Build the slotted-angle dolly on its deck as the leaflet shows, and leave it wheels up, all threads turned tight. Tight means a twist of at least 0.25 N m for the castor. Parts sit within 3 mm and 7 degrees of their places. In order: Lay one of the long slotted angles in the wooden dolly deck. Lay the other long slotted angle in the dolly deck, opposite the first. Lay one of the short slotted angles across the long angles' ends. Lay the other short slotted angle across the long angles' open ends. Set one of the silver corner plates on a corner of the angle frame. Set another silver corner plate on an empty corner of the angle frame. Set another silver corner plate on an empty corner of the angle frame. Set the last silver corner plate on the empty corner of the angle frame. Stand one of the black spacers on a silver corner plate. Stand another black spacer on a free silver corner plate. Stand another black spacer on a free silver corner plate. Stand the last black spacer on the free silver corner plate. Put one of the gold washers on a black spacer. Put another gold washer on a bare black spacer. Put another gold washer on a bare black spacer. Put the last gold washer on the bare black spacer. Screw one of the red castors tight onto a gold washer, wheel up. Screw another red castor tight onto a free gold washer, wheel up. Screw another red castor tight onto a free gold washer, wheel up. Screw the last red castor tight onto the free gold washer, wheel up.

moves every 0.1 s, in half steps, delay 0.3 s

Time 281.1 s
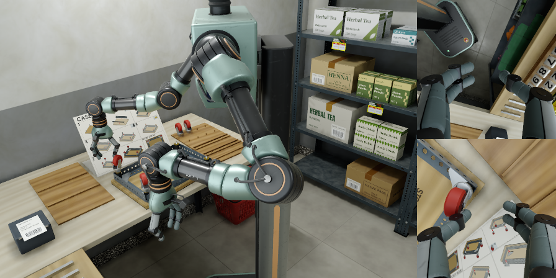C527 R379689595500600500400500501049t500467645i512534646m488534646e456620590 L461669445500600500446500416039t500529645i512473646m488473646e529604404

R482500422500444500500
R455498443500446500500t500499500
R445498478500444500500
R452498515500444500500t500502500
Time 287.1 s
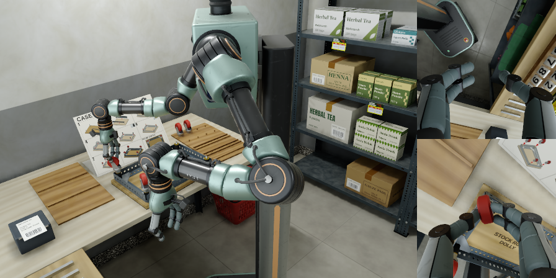C527 R385689588500600500523500597014t500484644i512513645m488517646e464626585 L461669444500600500446500416039t500529645i512473646m488473646e529604405

R502498502500494500500i500489495m500480492
R502498500500486500500
hold
R502498502
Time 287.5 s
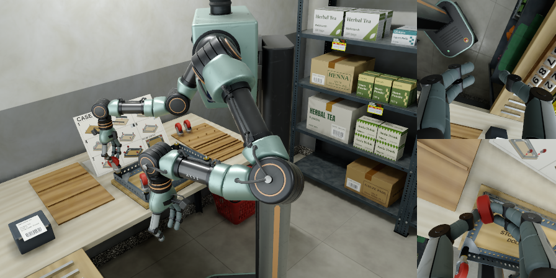C527 R385689588500600500537500593015t500483645i512513645m488517646e464626586 L461669444500600500446500416039t500529645i512473646m488473646e529604405

hold
Rt500514494i500492497m500487495
Rt500503499i500498499m500497499
Rt500499500i500501500m500501500
Rt500498500i500502500m500502500
Rt500497500i500504500m500503500
Rt500495500i500507500m500505500
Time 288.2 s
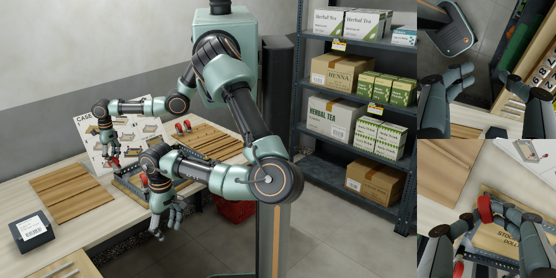C527 R385689588501600500530500595015t500483645i512514645m488517646e464626586 L461669445500600500446500416039t500529645i512473646m488473646e529604405

Rt500491500i500510501m500508500
Ri500509501
Rt500495500m500504500
hold
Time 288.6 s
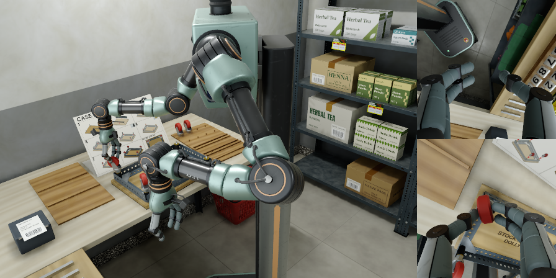C527 R385689588500600500531500595022t500479645i512518645m488520646e464626586 L461669445500600500446500416039t500529645i512473646m488473646e529604405

R502490500
R502462502i500501500
R508440509500502500500
R522438533500508500500
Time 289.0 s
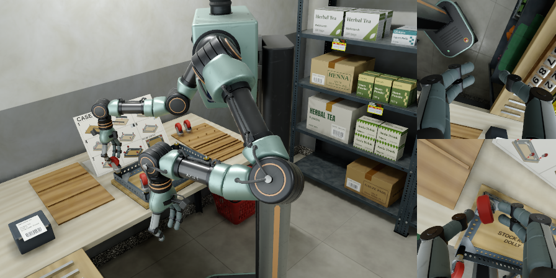C527 R385689588501600500531500595037t500472645i512526646m488527646e464626586 L461669445500600500446500416039t500529645i512473646m488473646e529604405

R539458560500516500500
R554484586500522500500
R563506600498526500500
R566514606498528500500
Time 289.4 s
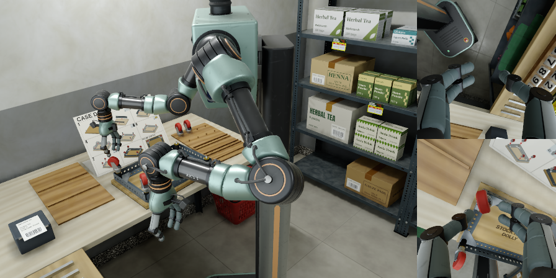C527 R386679590500600500533500594037t500472645i512527646m488527646e466627588 L461669444500600500446500416039t500529645i512473646m488473646e529604405

R564514606500528500500
R566514604500528500500
R565514600500526500500
R560512595500524500500
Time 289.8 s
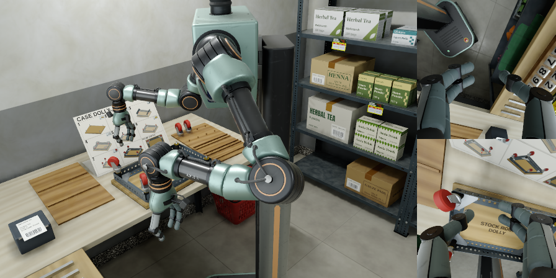C527 R400679613500600500552500585037t500472645i512527646m488527646e481627611 L461669445500600500446500416039t500529645i512473646m488473646e529604405

R551510580500522500500
R540508562500518498500
R526504540500510500500
R513500518500504500500
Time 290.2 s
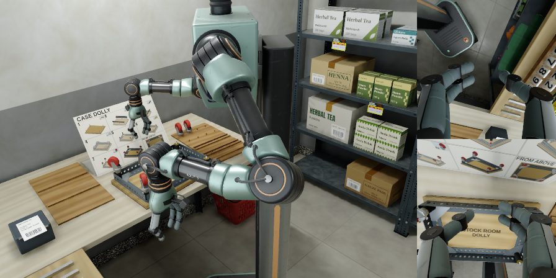C527 R411681631500600500565500576037t500472645i512527646m488527646e491622626 L461668445500600500446500416039t500529645i512473646m488473646e529604405

hold
hold
hold
hold
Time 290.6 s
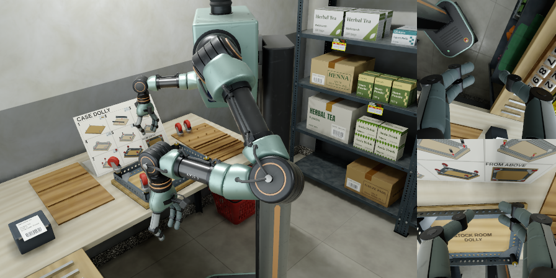C527 R417683641500600500572500570037t500472645i512527646m488527646e496617634 L461668445500600500446500416039t500529645i512473646m488473646e529604405

hold
B496498503
B488493511
B476487521
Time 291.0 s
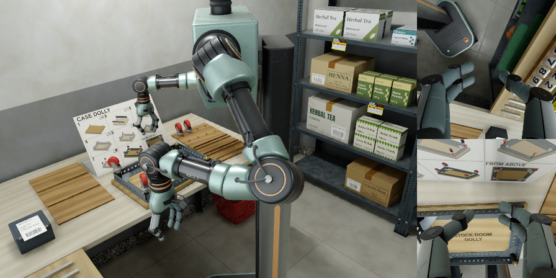C527 R417683641500600500572500570037t500472645i512527646m488527646e496617633 L461669445500600500446500416039t500529645i512473646m488473646e529604405

B465481530
B455475538
B449472543
B444468549
